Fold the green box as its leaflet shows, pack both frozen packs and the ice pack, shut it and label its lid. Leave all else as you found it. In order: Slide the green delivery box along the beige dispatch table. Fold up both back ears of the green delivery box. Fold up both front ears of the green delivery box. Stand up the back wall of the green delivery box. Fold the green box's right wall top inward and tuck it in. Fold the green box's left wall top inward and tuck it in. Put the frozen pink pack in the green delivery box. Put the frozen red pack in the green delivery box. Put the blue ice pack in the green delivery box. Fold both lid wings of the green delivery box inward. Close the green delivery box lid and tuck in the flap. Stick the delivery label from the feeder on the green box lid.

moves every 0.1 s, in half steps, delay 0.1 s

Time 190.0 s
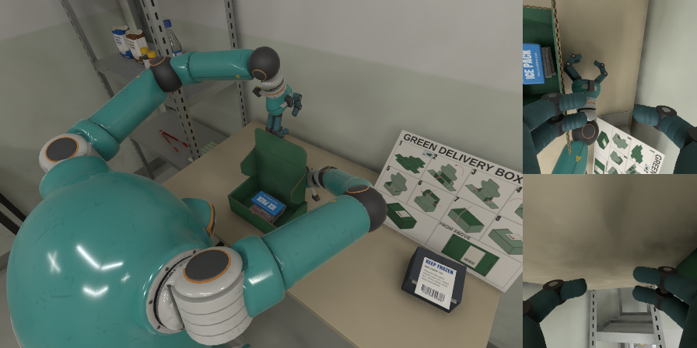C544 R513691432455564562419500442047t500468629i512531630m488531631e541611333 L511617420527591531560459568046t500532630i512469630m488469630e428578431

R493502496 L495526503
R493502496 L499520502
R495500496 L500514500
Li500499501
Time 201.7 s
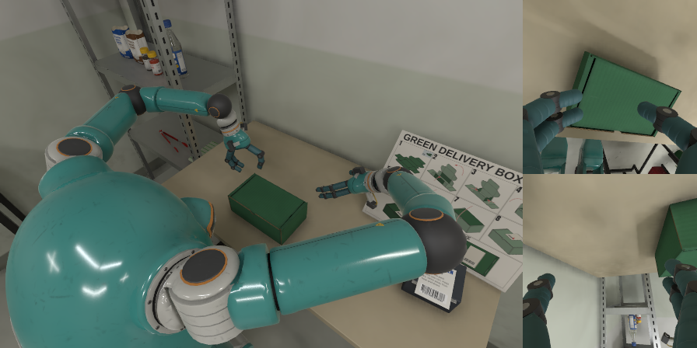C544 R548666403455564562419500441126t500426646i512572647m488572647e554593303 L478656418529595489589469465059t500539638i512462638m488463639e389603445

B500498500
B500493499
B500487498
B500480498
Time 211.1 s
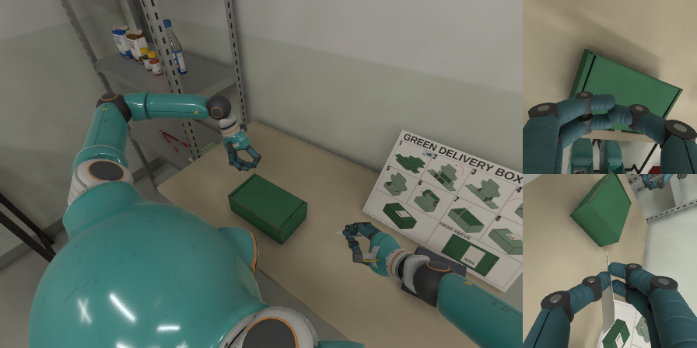C544 R540650345464555576510422561000t500494644i512506646m488507646e571576237 L477657417529595489589469465000t500507628i512497630m488497630e386596421

R409496581494506498500
R411498582500506500500
R411500582508504503500
R410504579515504507500
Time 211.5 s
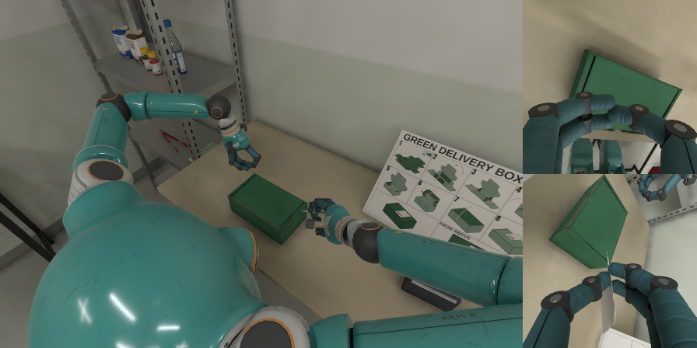C544 R520650363468557576512423563000t500494644i512506646m488507646e575574264 L477657417529595489589469465000t500507628i512497630m488497630e386596421

R410506579522504510500e504602599
R412510580528506512500e495624595
R414512580533506515500e481640587
R416514579535506514500e464646574
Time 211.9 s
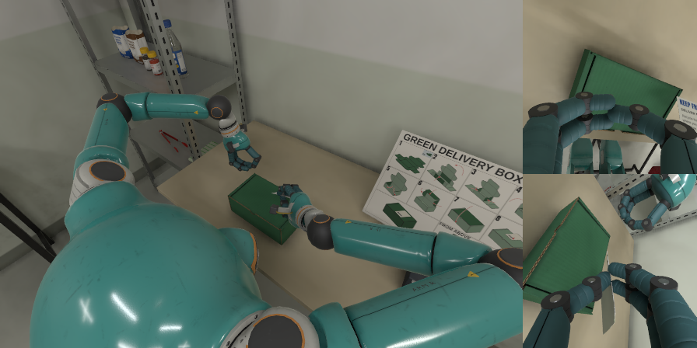C544 R500651380466542585520415549000t500494644i512506646m488507646e576594286 L477657417529595489589469465000t500507628i512497630m488497630e386597421

R429526565530504512500e455634552
R449540546520504509500 L500500500
R475552523511502504500
R495552509
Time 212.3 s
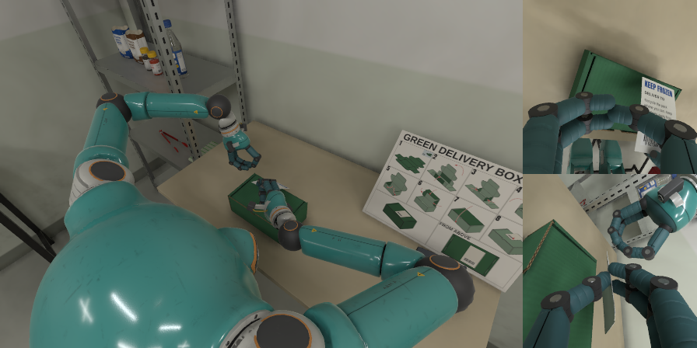C544 R486656393466522591528410532000t500494644i512506646m488507646e567621299 L477656417529595489589469465000t500507628i512497630m488497630e386596421

R502532501
R503512499
L499500502
hold
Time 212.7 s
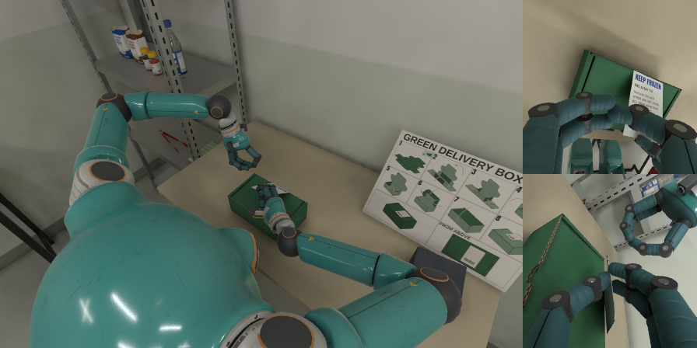C544 R486662393466521592528409531000t500494644i512506646m488507646e565630297 L477656417529595489589469465000t500507628i512497630m488497630e386597421

R500502500 L503502499
R495508496500496500500 L515508494498498506500
R490514492500492500500 L527516488496496511500
R489518488499494502500 L537522485497494514500
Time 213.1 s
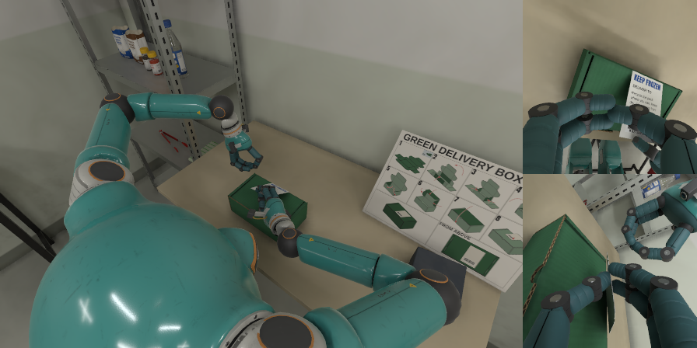C544 R485663392465521591528409532000t500494644i512506646m488507646e565630297 L479658416526596488590471467000t500507628i512497630m488497630e388597422

R490518486e497512497 L538526481497494514500
R487518487 L537526479495494513500
R489516490497500501500 L532524479496494511500
R494512494 L521514488497496508500
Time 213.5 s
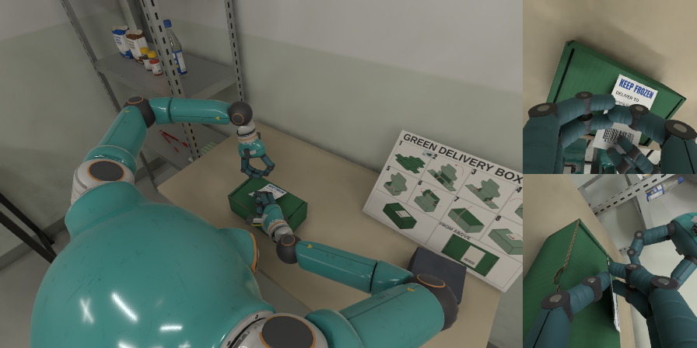C544 R483667390463521590528410533000t500494644i512506646m488507646e564633296 L487663412517598486594480472000t500507628i512497630m488497630e401602424

R499504497500500500500
hold
hold
hold
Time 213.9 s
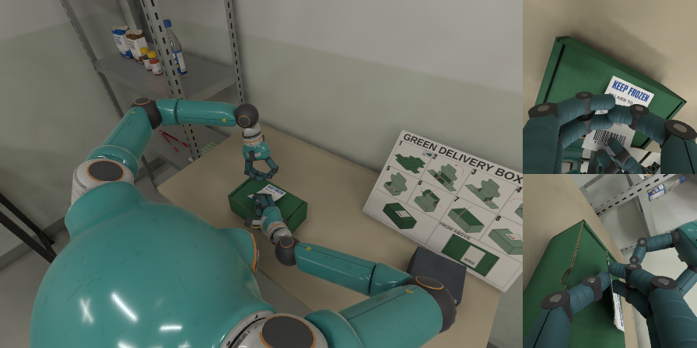C544 R482668389463522590528410533000t500494644i512506646m488507646e564634295 L489664411515598485594482473000t500507628i512497630m488497630e405604425

R499502502494498498500t500509495i500492496m500491496 L515512488499496504500
R499502502489494496500t500503499i500497499m500497499 L529526478497494509500
R501500504482492496500t500499500i500501500m500501500 L532532475496496511500e554514497
R500500506476490496500t500498500i500502500m500502500 L525530477496496511500
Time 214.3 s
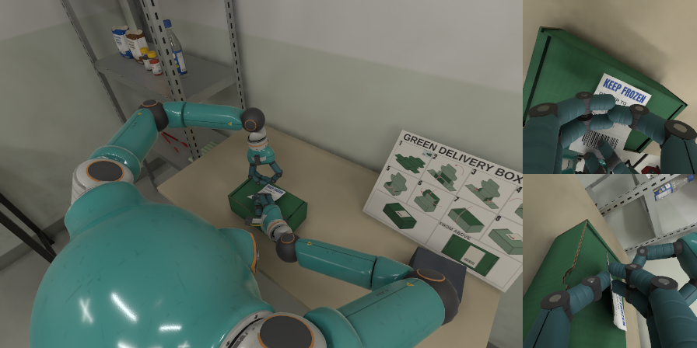C544 R482668389461528588526412539000t500493645i512507646m488507646e564631298 L492668408511598484596485476000t500507628i512497630m488497630e410606425

R498500506472490495500t500497500i500503500m500503500 L520526479497496508500
R498504506473490493500t500496500i500505500m500505500 L515524482499498504500
R497502508477490492500t500491500i500507500m500507500 L509520486
R498504506481490494500t500490500m500506500 L506518489
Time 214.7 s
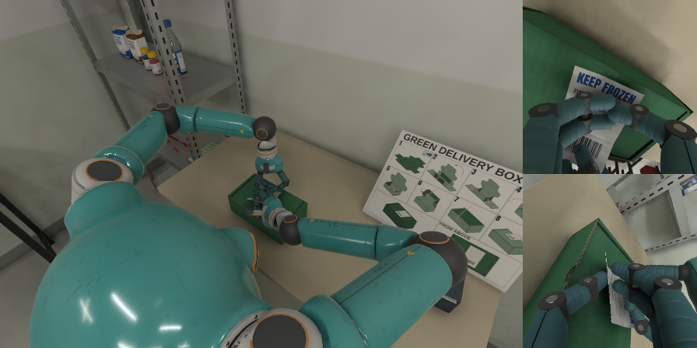C544 R482669390456545578518420557004t500490645i512511646m488511646e565614307 L496673403506598483597490478000t500507628i512497630m488497630e418609424

R501502504488494498500t500490501i500504501 L502516494
Rt500493501i500503501 L499514497
R500502500498500499500m500501500
hold
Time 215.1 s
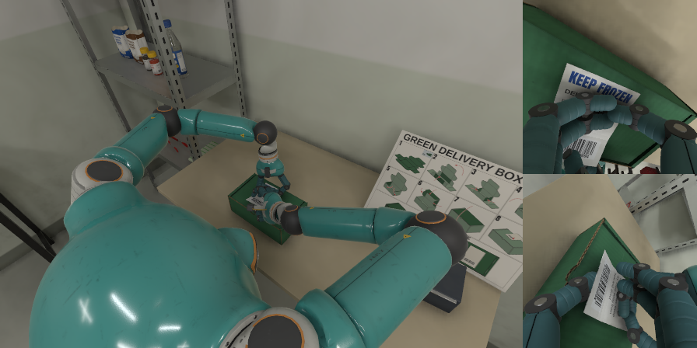C544 R482670391454551573515424563020t500479645i512516646m488516646e564605311 L497676402507598483597489478000t500507628i512498628m488497630e419610423

Rt500500501
Rt500501500
R500498500t500502500
R499498497t500502500 L500510500
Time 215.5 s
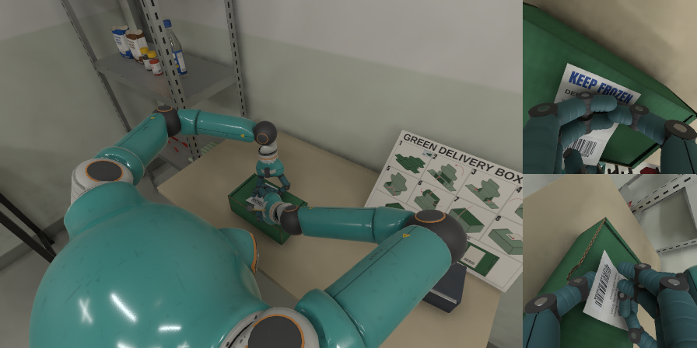C544 R482670391455552572515424563021t500479646i512516646m488516646e564605312 L497676402507598483597490478000t500507628i512498628m488497630e419610423

R496496494t500502500 L500512500
R492498491t500502500
R488498485 L500514500
R483498482t500501500e499498504
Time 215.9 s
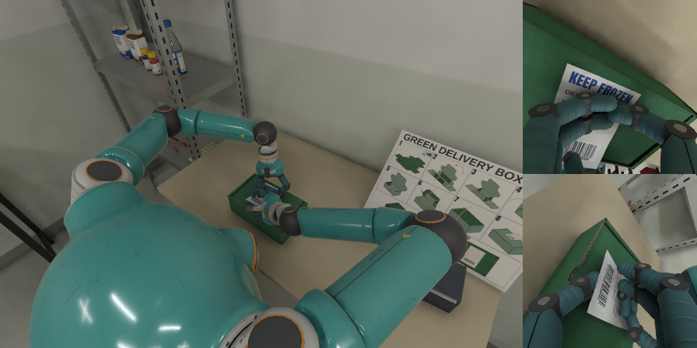C544 R481670390456552573515424563017t500482646i512516646m488516646e564605311 L497676402507598483597490478000t500506628i512498627m488497630e419610423

R478496478 L500516500
R475494475t500499500 Li500499503
R475490468t500498500 L499516502
R486474453 L499518502
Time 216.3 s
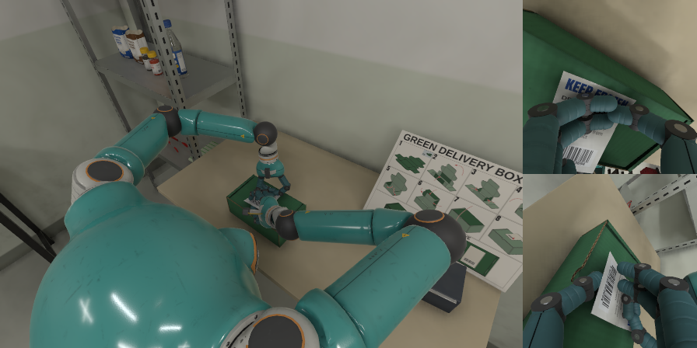C544 R478670386455552573515424563016t500484646i512516646m488516646e564605312 L497676402507598484597490478000t500507628i512499627m488497630e419610423

R514460446 L499518502
R546460444e540454438
R574466445e547448412
R586468447
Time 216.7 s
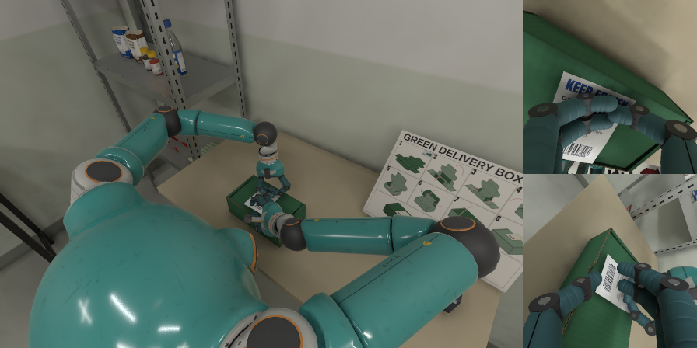C544 R484662374455552573515424563017t500482646i512516646m488516646e569600304 L497676402507598484597490478000t500507628i512499627m488497630e419610423

R588466447 L499516502
R588466447 L497502501507508498500
R588466447 L492488497516514495500
R588466447 L480480483514510496500
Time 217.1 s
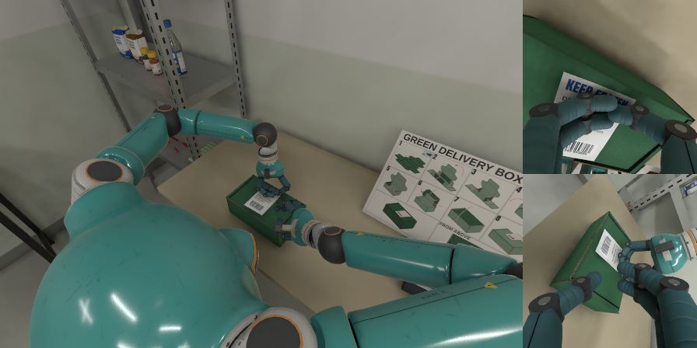C544 R503655362455552573515424563017t500482646i512516646m488516646e577589279 L497676402507599488596490474000t500507628i512498628m488497630e419610423

R581468449 L467480468505504497500
R550480466 L459494459
L459508459
L468518470
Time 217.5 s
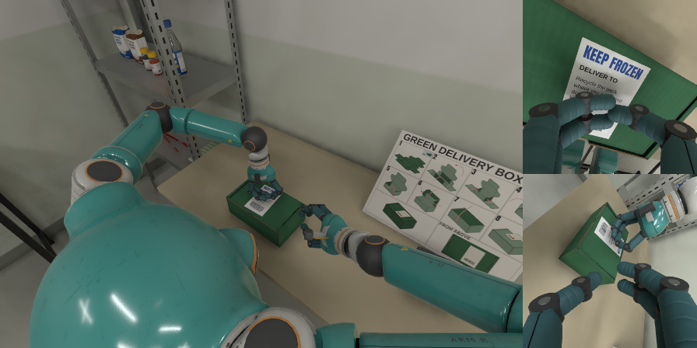C544 R516649354455552573515424563017t500482646i512516646m488516646e576580257 L488673394509599492595489470000t500507628i512497630m488497630e413608424

L479524480
L491522489
L496518494
L499514497
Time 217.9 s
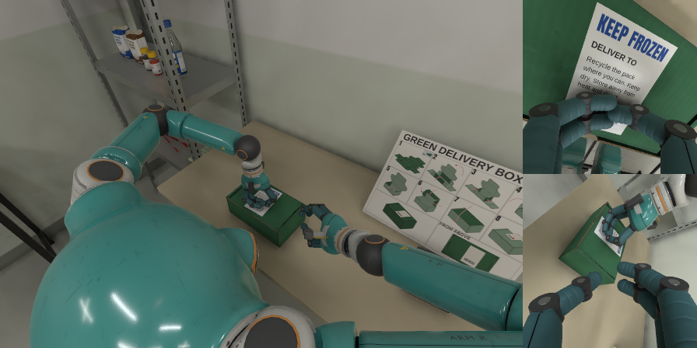C544 R516649354455552573515424563017t500482646i512516646m488516646e576580257 L486676392509599492595489471000t500507628i512498628m488497630e411609424

Lt500497499i500501501m500502499
Lt500492495i500505498m500506496
Lt500487491i500509495m500510493
Rt500496500i500504500m500505500 Lt500488492i500508496
Rt500488500i500513500m500513500 L501500496t500498497i500499500m500500498
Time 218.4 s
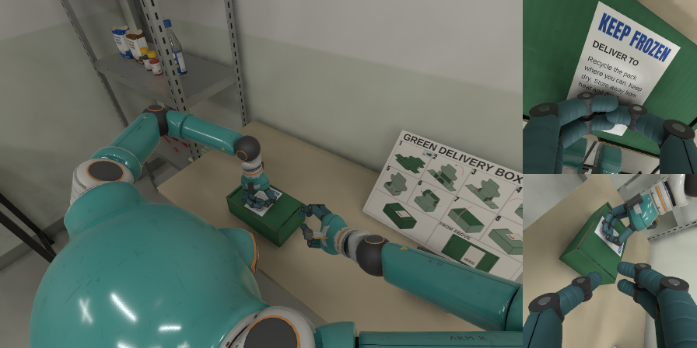C544 R516649354455552573515424563017t500482646i512516646m488516646e576580257 L485677392508599492595490471000t500504627i512500627m488499628e411610424

Rt500486500i500514500m500514500 L501486498t500514503i500484503m500483502
Rt500490500 L495460509499502497500t500523503i500473504m500477503
L485440526500502494500t500523503i500477503m500474503
L467436554499502489500t500518502i500482501m500482501
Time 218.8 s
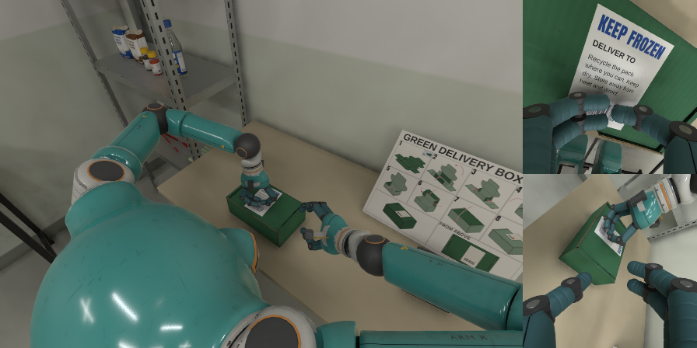C544 R516649354455552573515424563043t500469646i512529647m488529646e576580257 L485673392509599492595489470011t500515628i512487629m488487630e410608424

R500502500 L453440577496504486500i500491500e401446494
L446444590497506484500e391444484
L446444591498506482500
L444442591498506482500
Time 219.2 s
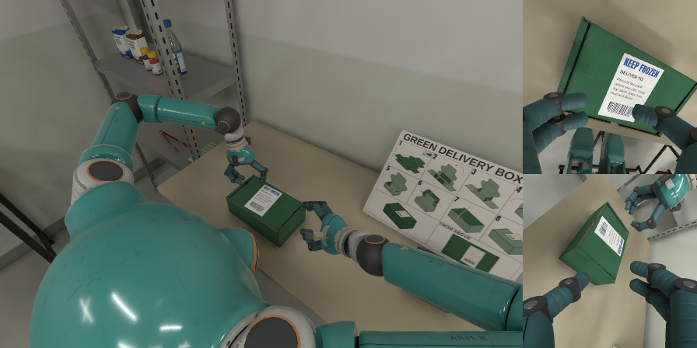C544 R516649354455552573515424563046t500468646i512531647m488531646e576580257 L476660407518598490592480467045t500532630i512470631m488469631e392596423

L448446584499504485500t500499499
L469468553499502489500
L489490520
hold
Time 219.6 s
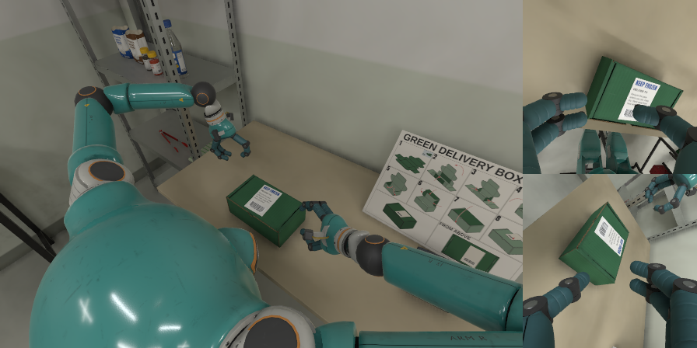C544 R516649354455552573515424563046t500468646i512531647m488531646e576580257 L466649423529595489588469465046t500532629i512469631m488469631e376589417

hold
hold
hold
hold
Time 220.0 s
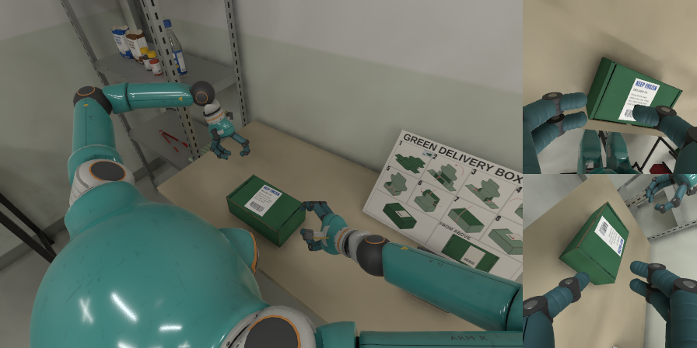C544 R516649354455552573515424563046t500468646i512531647m488531646e576580257 L466649424529595489588469465046t500532629i512469631m488469631e376589417

hold
hold
hold
hold
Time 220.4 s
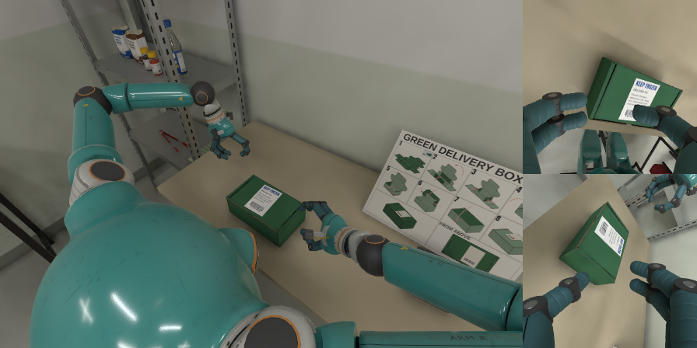C544 R516649354455552573515424563046t500468646i512531647m488531646e576580257 L466649424529595489588469465046t500532629i512469631m488469631e376589417

hold
hold
hold
hold
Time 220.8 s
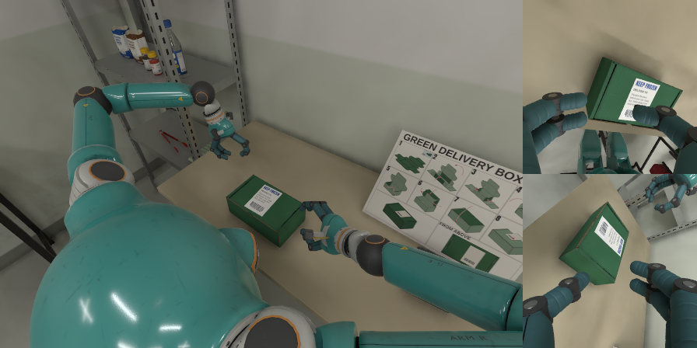C544 R516649354455552573515424563046t500468646i512531647m488531646e576580257 L466649424529595489588469465046t500532629i512469631m488469631e376589417

done
